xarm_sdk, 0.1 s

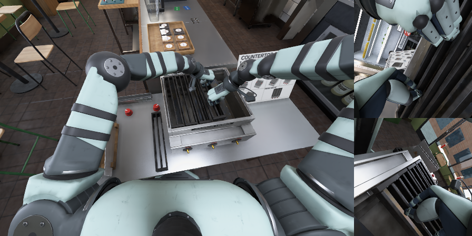R 460 -175 928, 14 -13 -98, -15 98 -15, 0, tips 12 32 104, 14 44 105, 5 38 53, -9 36 46. L 587 -155 925, 25 -10 -96, -17 97 -15, 0, tips 14 -31 104, 14 -44 105, 6 -38 53, -8 -36 47. Base. Head 0 60. Camera 123 -2 1387, 49 0 -87, 0 -100 0
right.set_servo_cartesian([460.4, -175.0, 928.4, -171.5, 6.8, -170.2])
right.set_gripper_position(0)
right.move_thumb(12.0, 31.6, 104.3)
right.move_index(13.9, 44.2, 104.9)
right.move_middle(5.1, 37.6, 52.7)
right.move_ring(-9.0, 36.4, 46.4)
left.set_servo_cartesian([587.2, -155.3, 925.4, -171.4, 13.2, -168.3])
left.set_gripper_position(0)
left.move_thumb(13.9, -30.9, 104.1)
left.move_index(14.2, -43.5, 105.0)
left.move_middle(5.6, -37.5, 53.0)
left.move_ring(-8.2, -35.8, 47.0)
base.move(0.0, 0.0, 0.0)
head.move(0.1, 60.2)

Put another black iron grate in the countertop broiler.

right.set_servo_cartesian([458.7, -175.0, 920.5, -171.4, 6.7, -169.8])
right.move_thumb(19.7, 69.7, 80.2)
right.move_index(22.0, 11.2, 80.0)
right.move_middle(5.1, 37.5, 52.5)
right.move_ring(-9.1, 36.4, 46.3)
left.set_servo_cartesian([588.7, -156.6, 921.4, -171.2, 13.3, -168.1])
left.set_gripper_position(2)
left.move_thumb(17.9, -67.2, 81.8)
left.move_index(22.0, -10.3, 80.2)
left.move_middle(5.6, -37.5, 52.9)
base.move(0.1, 0.0, 0.0)
